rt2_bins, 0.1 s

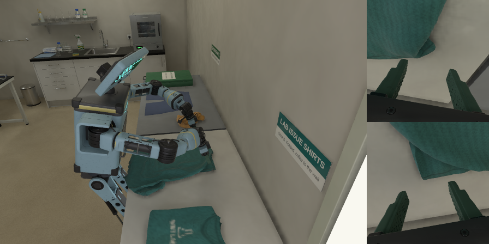R 593 -76 100, 35 -1 -94, -2 100 -1, 60. L 562 263 100, 35 -1 -94, 0 100 -1, 59. Base. Camera 363 -1228 1042, 6 86 -50, 100 -9 -3

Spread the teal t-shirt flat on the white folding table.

0 128 128 128 128 128 128 115 128 128 128 126 129 133 117 128 128 128
